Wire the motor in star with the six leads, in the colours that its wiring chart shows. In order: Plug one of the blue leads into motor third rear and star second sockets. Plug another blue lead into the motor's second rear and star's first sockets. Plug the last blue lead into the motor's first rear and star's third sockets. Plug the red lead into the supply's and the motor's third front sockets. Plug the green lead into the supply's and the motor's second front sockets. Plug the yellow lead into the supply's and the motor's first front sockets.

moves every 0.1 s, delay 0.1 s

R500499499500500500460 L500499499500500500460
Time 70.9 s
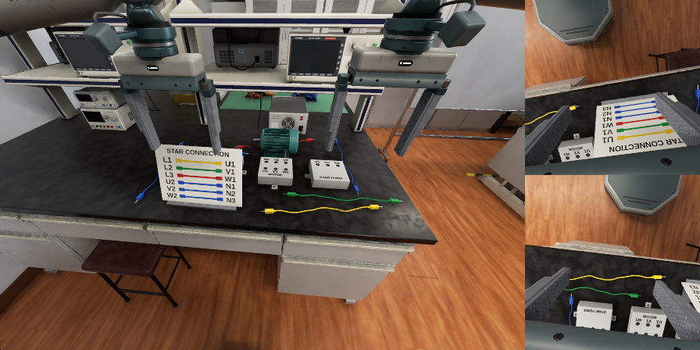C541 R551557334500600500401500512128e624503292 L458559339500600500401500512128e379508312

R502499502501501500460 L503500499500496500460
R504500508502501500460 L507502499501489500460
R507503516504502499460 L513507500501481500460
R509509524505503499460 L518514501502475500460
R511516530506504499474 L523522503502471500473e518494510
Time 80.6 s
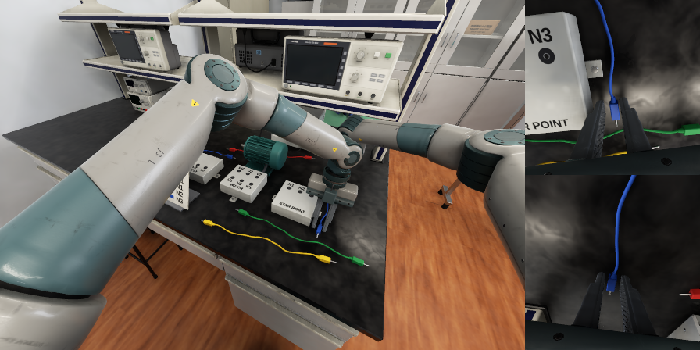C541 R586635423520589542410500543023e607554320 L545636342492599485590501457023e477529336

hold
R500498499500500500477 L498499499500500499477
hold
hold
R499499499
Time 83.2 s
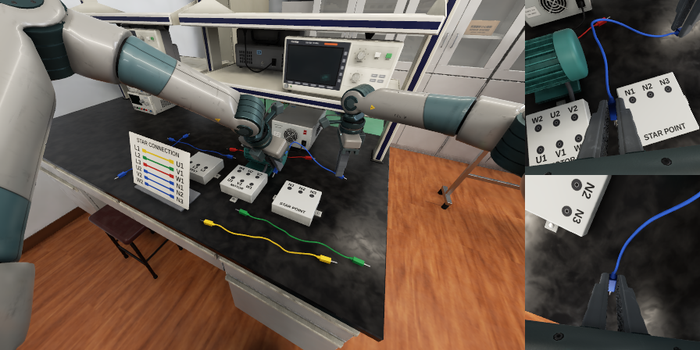C541 R569616386505600500517499599012e614541316 L512603379532585543580500441012e418506330

R472490478506530516500 L480496518514504489500
R470492479507530515500 L482497514513504489500
R468492480508529515500 L483499512513504490500
R467493482509528514500 L484502510512504490500
R468493484511526513500 L485504508512504490500
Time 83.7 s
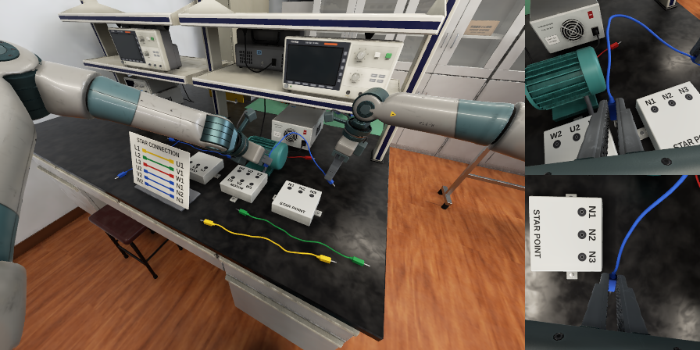C541 R556613377484598513561499579012e625541308 L503602388548567557576500436012e397522331

R470494486511525512500 L486505507511503491500
R472495488512523511500e509500492 L488506505510503491500
R474496489512522510500e505500495 L490506504509503492500e472548492
R477496491513521509500 L491507503508503492500e474550490
R478497492513520508500 L492506503508503492500e477551489
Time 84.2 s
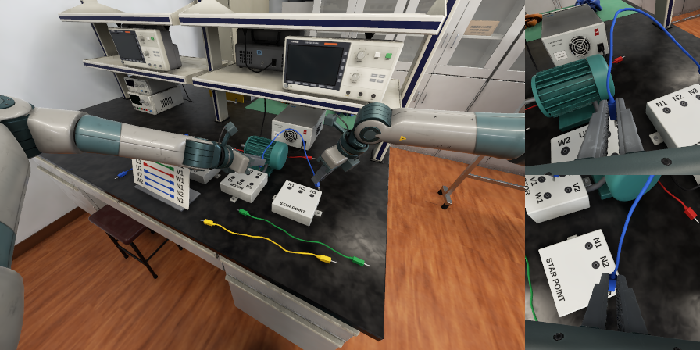C541 R544611372478591536585499553012e631541303 L498605391558552563573500432012e382541328

R480498494514520508500e497506505 L493507503508503492500e479550488
R482499495514519507500e490514511 L494506502508503492500e482559486
R484498497515519506500 L495506502508502492500e482570481
R486499498516519505500 L495506501508502492500e485578477
R488499500518520504500 L495506502508502492500e490579474
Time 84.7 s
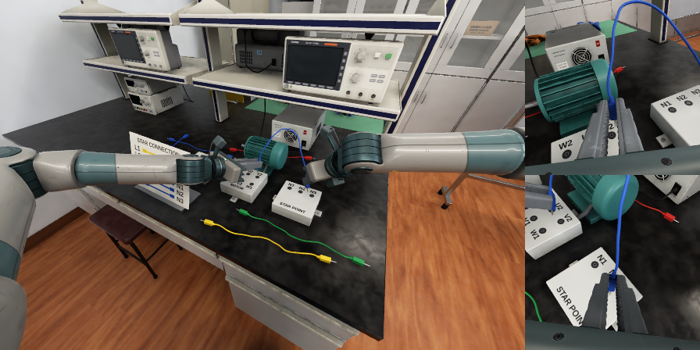C541 R537611370482580557595500530012e629545306 L496608392565540565571500429012e373564322

R490500502520521503500 L496505502509503492500e495575473
R493500504522522502500 L498504502509502492500e500571473
R496501505523521501500 L499503502508502492500e504564474
R499501505521519500500 L501502502507502492500
R501500505517515500500e465518520 L501501501506501493500e507540483
